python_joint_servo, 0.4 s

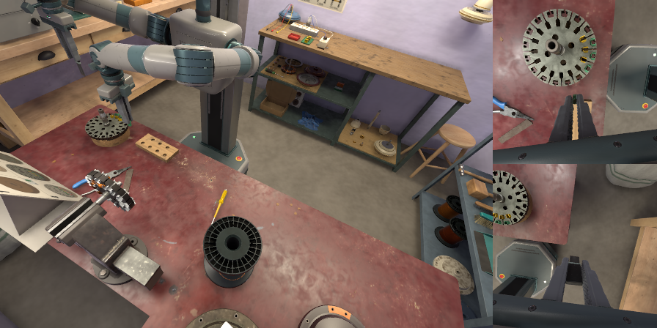R joints 114 74 -84 124 -67 110 -126, 416 -410 229, 0 -1 -100, 0 -100 1, 25. L joints 111 8 -102 104 -72 77 13, 497 -65 113, 0 1 -100, -98 -18 0, 9. Torso joints 543. Base. Camera 961 637 747, -62 -22 -75, -46 88 13
right.servo_j([1.998, 1.289, -1.473, 2.161, -1.177, 1.923, -2.200])
right.gripper.move(0.025)
left.servo_j([1.930, 0.136, -1.786, 1.819, -1.261, 1.339, 0.221])
left.gripper.move(0.009)
torso.move(0.543)
base.move(0.000, 0.000, 0.000)

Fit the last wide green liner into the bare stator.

right.servo_j([1.999, 1.288, -1.472, 2.161, -1.175, 1.923, -2.198])
right.gripper.move(0.016)
left.servo_j([1.949, -0.112, -1.788, 1.605, -1.197, 1.316, 0.601])
left.gripper.move(0.008)
